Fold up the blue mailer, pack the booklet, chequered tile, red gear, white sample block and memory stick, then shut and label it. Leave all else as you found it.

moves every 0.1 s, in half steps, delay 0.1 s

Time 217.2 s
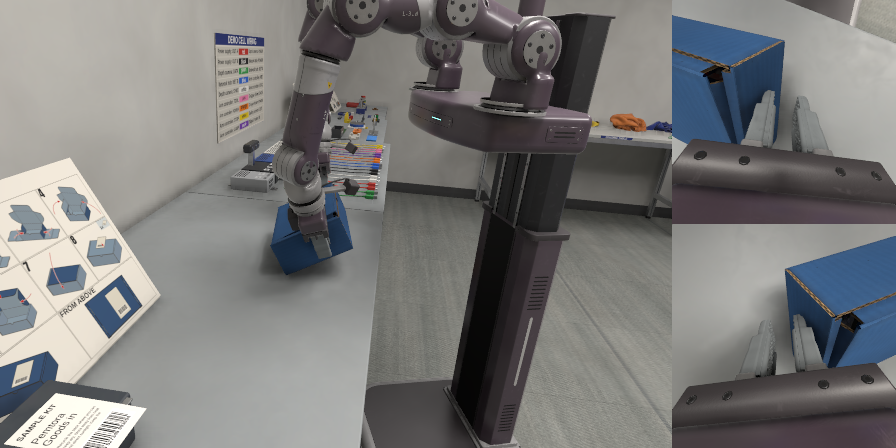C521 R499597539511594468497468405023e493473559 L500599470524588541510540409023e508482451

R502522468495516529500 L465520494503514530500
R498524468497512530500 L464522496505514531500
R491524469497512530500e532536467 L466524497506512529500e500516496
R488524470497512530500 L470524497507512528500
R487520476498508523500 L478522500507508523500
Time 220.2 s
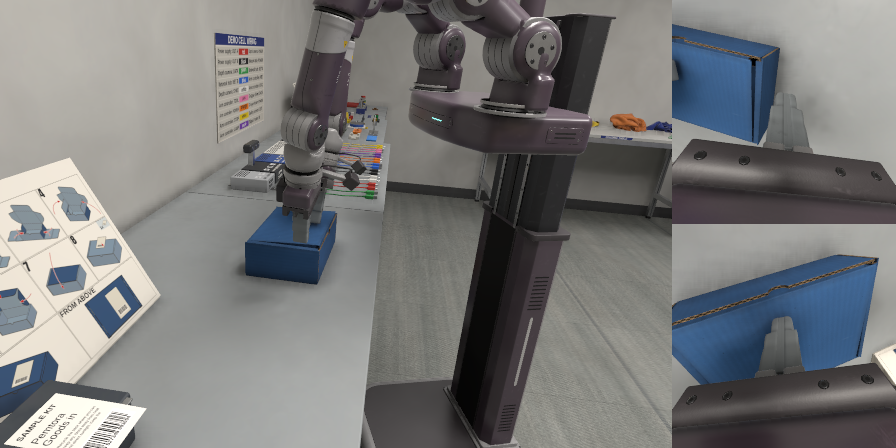C521 R494595499489595470484469406000e511471524 L489588457499597525481524405000e512466449

hold
R502502501 L502498501
hold
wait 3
L503498504
hold
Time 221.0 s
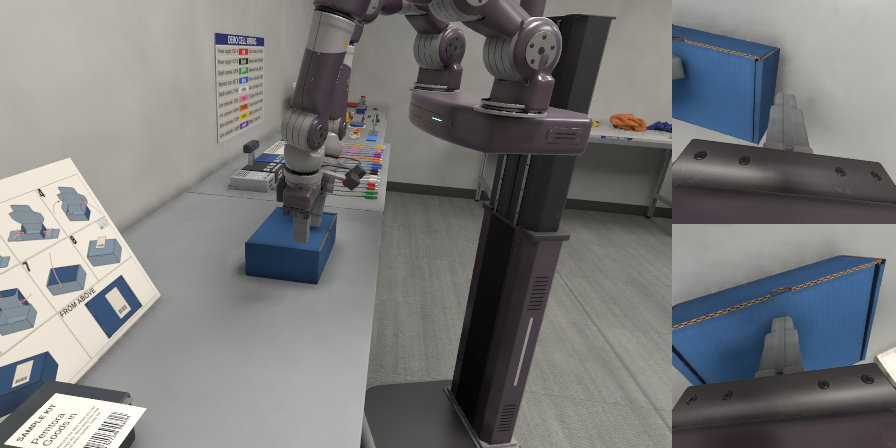C521 R494596499489595470484469406000e511474524 L489588457499597525481524405000e512466449

hold
hold
R502486501 L499494466485496504524
R501472503 L495488433470490508500
R500464504502500501500 L493484423465488508500
R499466511505500504500e504468502 L488482428466488510500e500490500
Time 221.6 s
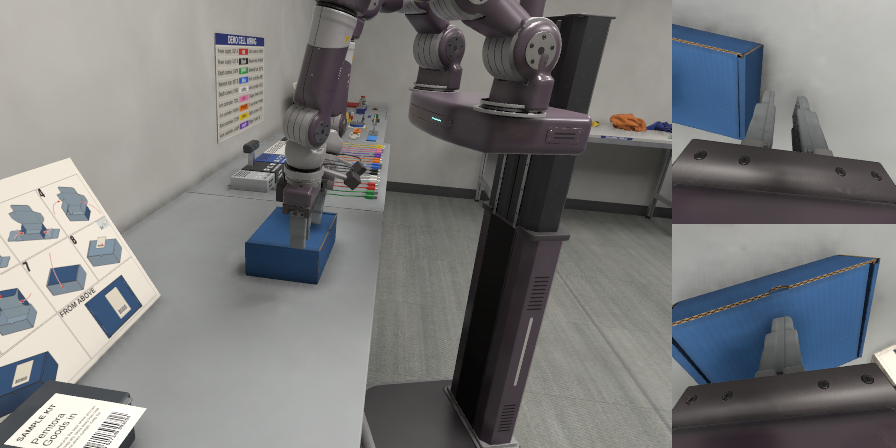C521 R494594499489595470484469406000e511471525 L489587450496599514484513402024e513464448

R490470526511500510500e516472512 L482482440477484515500e504486491
R480472541515502514500e541480531 L479482452486480520500e504490487
R476476553517502515500 L481484462490480520500
R477482562521502512500 L487486472494482517500
R475484566522502509500 L489486472494482517500
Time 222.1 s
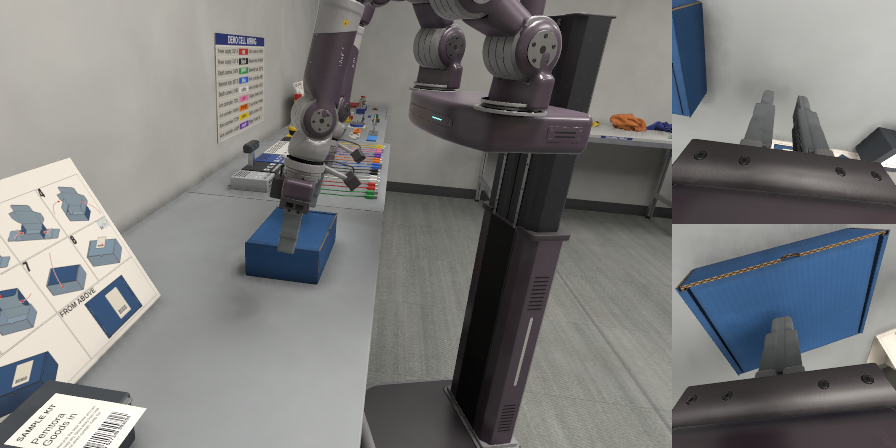C521 R491586506481596478486476404000e519464531 L484583435484599495498495400024e515460446

R470486575525502508500 L489486468496480518500
R466486584528502507500e514506531 L489486463497476521500
R471488568522502506500e495498515 L491488460498474521500
R480494541515502505500 L492488456498472523500
R492498521 L495488455499470524500
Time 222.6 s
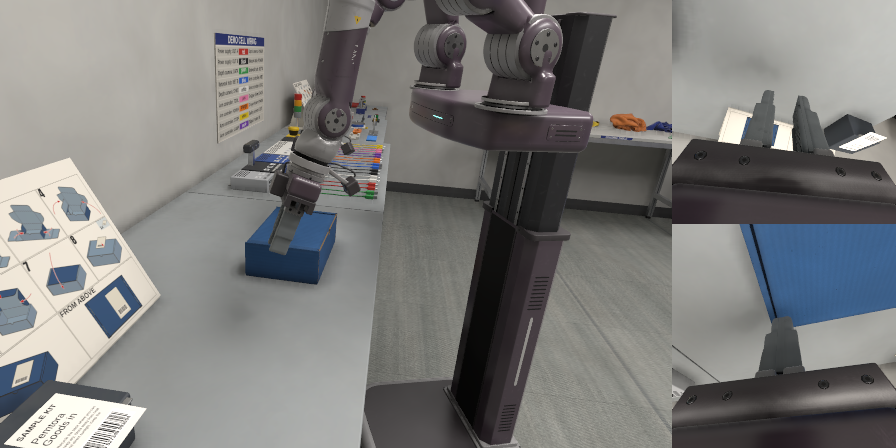C521 R482582526473596500486496401000e526465541 L480579425467593486522493403024e517458441

L498486454500472522500
L501490461500476518500
L503492470499482515500
L502494477500486513500
R501498503 L502494477501486512500
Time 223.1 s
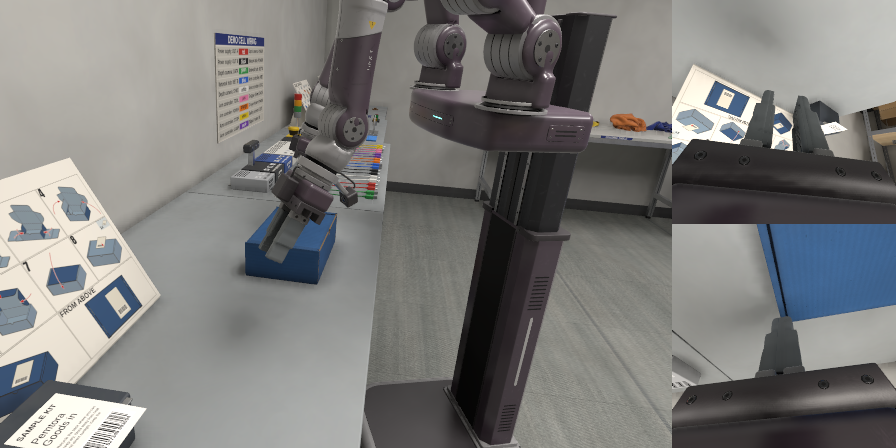C521 R481582529472596504486499401000e526466541 L479577415456587477544499410024e520459435

L503494466499480515500
L507492454499472520500
L509492449502470523500
L512494448502472523500
L511494450504474524500
